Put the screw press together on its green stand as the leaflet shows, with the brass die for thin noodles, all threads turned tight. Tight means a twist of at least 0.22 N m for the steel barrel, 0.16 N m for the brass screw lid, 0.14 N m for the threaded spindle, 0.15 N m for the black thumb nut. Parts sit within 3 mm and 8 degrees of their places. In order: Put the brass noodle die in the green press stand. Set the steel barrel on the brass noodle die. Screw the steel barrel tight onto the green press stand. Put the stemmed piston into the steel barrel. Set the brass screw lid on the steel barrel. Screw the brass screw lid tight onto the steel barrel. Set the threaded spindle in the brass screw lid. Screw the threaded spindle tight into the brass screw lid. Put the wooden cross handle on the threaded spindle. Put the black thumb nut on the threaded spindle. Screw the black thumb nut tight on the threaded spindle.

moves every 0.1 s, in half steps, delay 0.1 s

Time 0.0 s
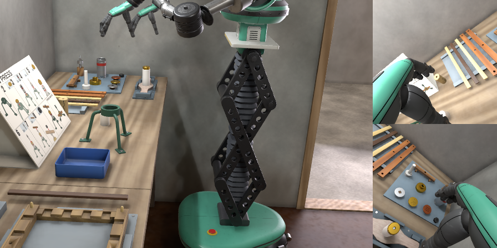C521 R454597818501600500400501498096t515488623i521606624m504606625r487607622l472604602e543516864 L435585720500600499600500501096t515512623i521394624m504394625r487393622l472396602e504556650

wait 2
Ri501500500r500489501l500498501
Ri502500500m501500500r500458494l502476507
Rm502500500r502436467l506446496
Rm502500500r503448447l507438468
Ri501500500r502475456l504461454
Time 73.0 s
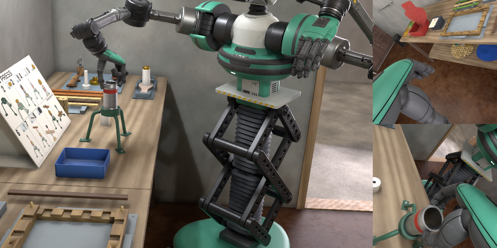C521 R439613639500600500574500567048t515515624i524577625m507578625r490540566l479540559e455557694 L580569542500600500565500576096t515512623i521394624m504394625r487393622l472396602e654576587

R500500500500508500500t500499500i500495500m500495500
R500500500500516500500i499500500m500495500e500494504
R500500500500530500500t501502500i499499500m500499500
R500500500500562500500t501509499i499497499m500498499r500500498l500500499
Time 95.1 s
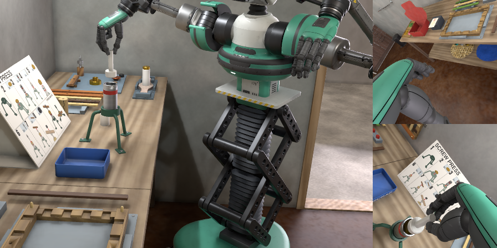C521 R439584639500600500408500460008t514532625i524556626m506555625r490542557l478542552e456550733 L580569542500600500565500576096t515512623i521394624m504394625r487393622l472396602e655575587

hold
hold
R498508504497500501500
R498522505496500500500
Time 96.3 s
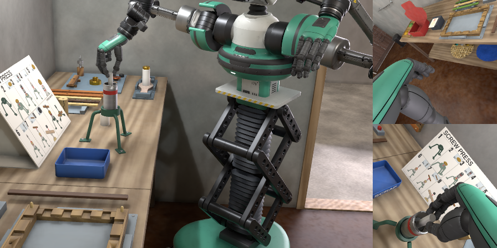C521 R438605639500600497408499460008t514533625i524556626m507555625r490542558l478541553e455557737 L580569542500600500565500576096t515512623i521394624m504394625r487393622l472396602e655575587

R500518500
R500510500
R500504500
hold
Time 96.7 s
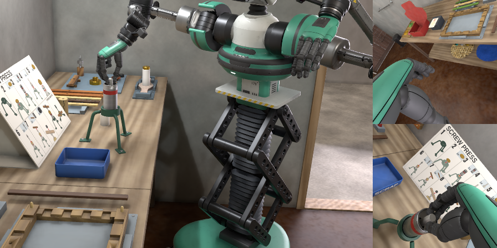C521 R438609639500600497408499460008t514533625i524556626m507555625r490542558l478541553e455558737 L580569543500600500565500576096t515512623i521394624m504394625r487393622l472396602e655575587

hold
Rt502505499i499495499
Rt501502500i500498500
Rt500499500i500501500m500501500
Rt500499500m500502500
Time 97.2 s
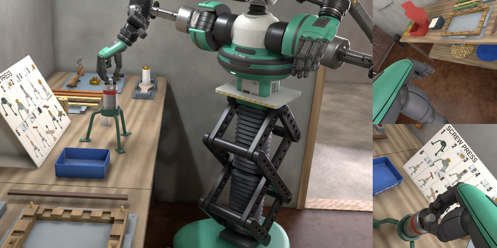C521 R438610639500600497408499460009t514532625i524557627m507555625r490542558l478541553e455558737 L580569542500600500565500576096t515512623i521394624m504394625r487393622l472396602e655575587

Rt500498500i499502500m500503500
Rt500498500i499503500m500503500
Rt500495500i500507500m500507500r500499501l500500501
Rt501496500i500508499m500508500r500500502l501499504
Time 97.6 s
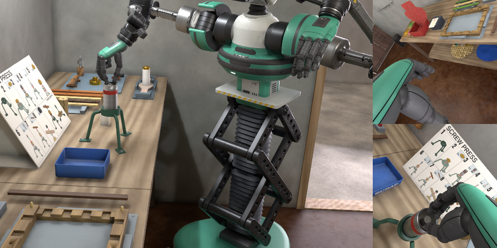C521 R438609639500600497408499460013t514530625i524559627m507558625r490542558l478541553e455558737 L580569542500600500565500576096t515512623i521394624m504394625r487393622l472396602e655575587

Rt501499500i500505499r500500502
Rr500500502l500500503
Rr500497504l500500503
Rt501501499l500500502
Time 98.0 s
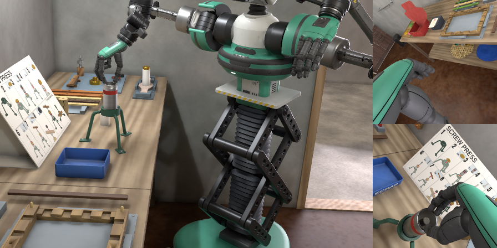C521 R438609639500600497408499460023t514527625i524565626m507565625r490542561l478540556e455558737 L580569542500600500565500576096t515512623i521394624m504394625r487393622l472396602e655575587

Rt501501499r500498503
Rr500500502l501500501
hold
hold
R500488500t500494501i500506500m500506500r500501501l500499501
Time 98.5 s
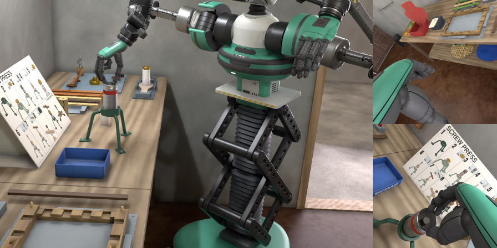C521 R438609639500600497408499460022t515529624i524565626m507565625r490540565l479540559e455558737 L580569542500600500565500576096t515512623i521394624m504394625r487393622l472396602e655575587

R500476504t500488501i500511500m500512500
R495472522t500483500i500516500m500516500
R489478545500502500500t500482500i500518500m500517500
R479488578500504500500t500486500m500513500
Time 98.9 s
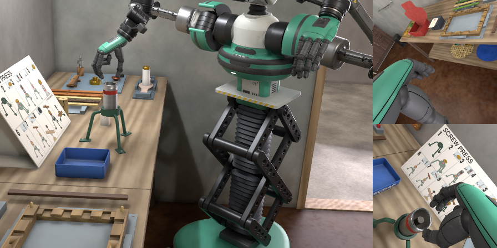C521 R438605643500600497408499460048t515515625i524579626m507579626r490540566l478539560e456558739 L580569542500600500565500576096t515512623i521394624m504394625r487393622l472396602e655575587

R471500605500506500500t500492500
R468510623500508500500
R465516631502510501500
R464522633502512501500e582580588
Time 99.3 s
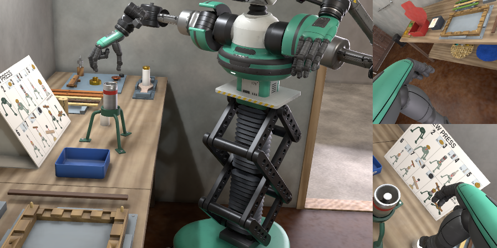C521 R432605666500600497406499465069t515505625i524588626m507589626r490540566l478539560e464569758 L580569543500600500565500576096t515512623i521394624m504394625r487393622l472396602e655575587

R466526633503514499500e587576575
R467528632503514499500e592564564
R464530633503518499500e589554550
R465528631502520501500e586544538
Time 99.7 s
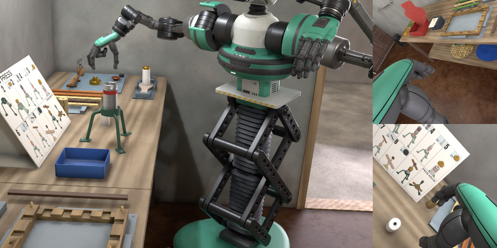C521 R425611691500600498404499473069t515505625i524588626m507589626r490540566l478539560e483585775 L580569543500600500565500576096t515512623i521394624m504394625r487393622l472396602e655575587

R466532633503522499500e579536528
R465532631503524499500e571528522
R465532631502524501500e561518516
R465534631502524501500e552518510
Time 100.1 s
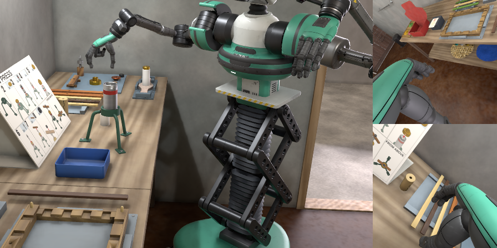C521 R417618723500600498400500491069t515505625i524588626m507589626r490540566l478539560e501594781 L580569543500600500565500576096t515512623i521394624m504394625r487393622l472396602e655575587

R465534631502524501500e541516505
R466534629502524501500e531508505
R467536630502522501500e521504503
R466536629500520500500e511504500
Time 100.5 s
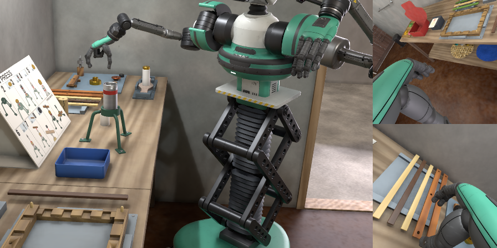C521 R411625749500600499400500507069t515505625i524588626m507589626r490540566l478539560e510596782 L580569543500600500565500576096t515512623i521394624m504394625r487393622l472396602e655575587

R464536626500518500500e500500500
R466538627502518501500e490500498
R464538628502516501500e480500496
R464540626502512501500e470498493
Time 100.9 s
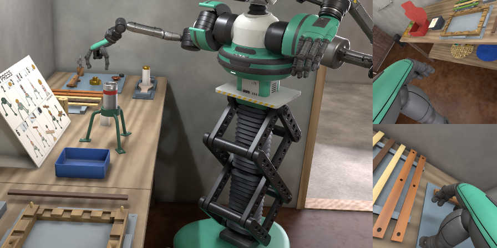C521 R403634781500600499403501522069t515505625i524588626m507589626r490540566l478539560e511597782 L580569543500600500565500576096t515512623i521394624m504394625r487393622l472396602e655575587

R466542623502510501500e460496491
R467538610502508501500e453494488
R471536596502506501500
R475530577
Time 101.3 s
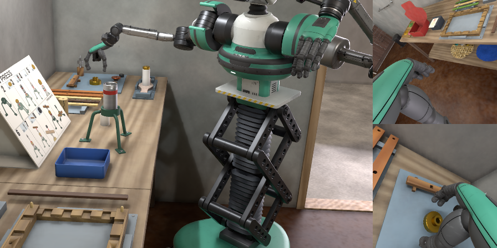C521 R397642804501600499404501528069t515505625i524588626m507589626r490540566l478539560e503596781 L580569543500600500565500576096t515512623i521394624m504394625r487393622l472396602e655575587

R481526557504504502500
R487520536
R490512518
R495504507
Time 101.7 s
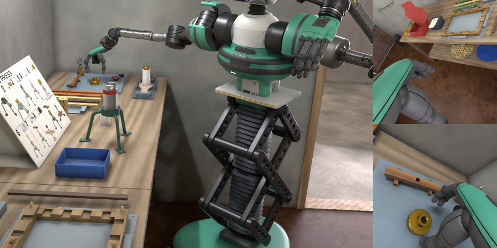C521 R393648818501600500405501531069t515505625i524588626m507589626r490540566l478539560e494594777 L580569543500600500565500576096t515512623i521394624m504394625r487393622l472396602e655575587

hold
hold
hold
hold
R501508498
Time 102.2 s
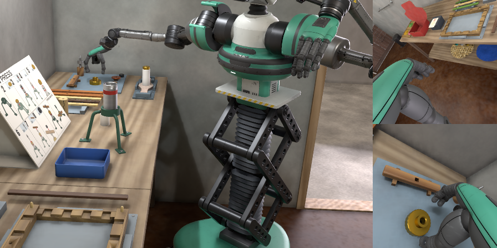C521 R393649818500600500405500531069t515505625i524588626m507589626r490540566l478539560e493594777 L580569543500600500565500576096t515512623i521394624m504394625r487393622l472396602e655575587

R500520496
R500532496
R501542498
R500542500
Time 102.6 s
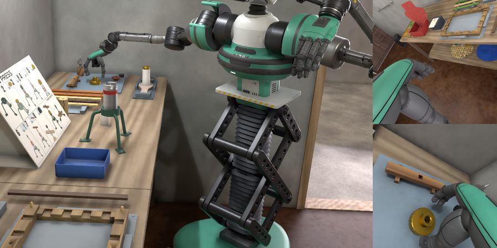C521 R393654818500600500405500531069t515505625i524588626m507589626r490540566l478539560e492596776 L580569543500600500565500576096t515512623i521394624m504394625r487393622l472396602e655575587

R500534500
R500520500
R500512500
hold
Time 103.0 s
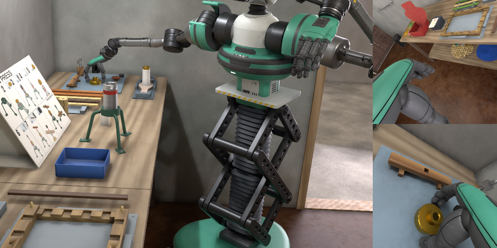C521 R393660818500600500405500531069t515505625i524588626m507589626r490540566l478539560e491598774 L580569543500600500565500576096t515512623i521394624m504394625r487393622l472396602e655575587

hold
R500500500
hold
Rt500502500i500498500m500497500
Rt500504500i500496500m500495500
Rt500504500i500496500
Rt500504500i500496500m500495500
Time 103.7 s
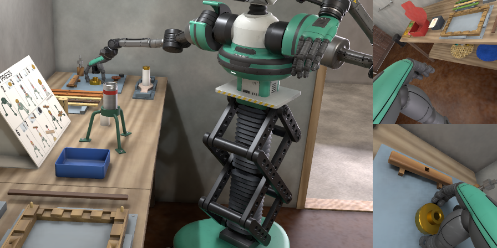C521 R393661818500600500405500531066t515506625i524587626m507587626r490540566l478539560e490598774 L580569543500600500565500576096t515512623i521394624m504394625r487393622l472396602e655575587

Rt500504500i500496500m500495500
Rt500504500i500496500m500495500
Rt500504500i500495500m500495500
Rt500499500i500495500m500499500
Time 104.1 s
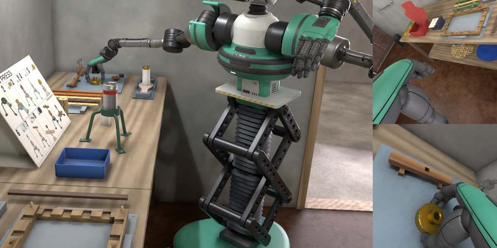C521 R393661818500600500405500531055t515511625i524581626m507580626r490540566l478539560e490598774 L580569543500600500565500576096t515512623i521394624m504394625r487393622l472396602e655575587

Rt500502500i500499500m500498500
Rt500508500i500498500m499496499r500500498l501500498
Rt501514498i499496499m499494498r500500497
Rt501514498i499495499l501500497
R500498500t501514498i499493499m500493498r500500497
R500488500t500513499m500492499r500500497l501500497
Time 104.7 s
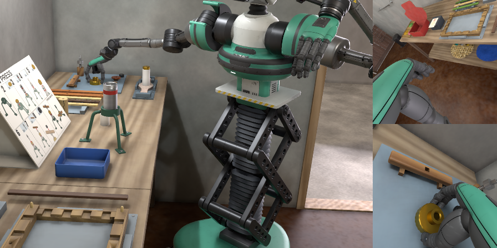C521 R393661818500600500405500531053t516512624i523580625m506580625r490540564l479539558e490598774 L580569543500600500565500576096t515512623i521394624m504394625r487393622l472396602e655575587

R502476496
R506468481499494502500r500500497l500501498
R511462461498488499500t500514499l500500498
R516456437498480499500
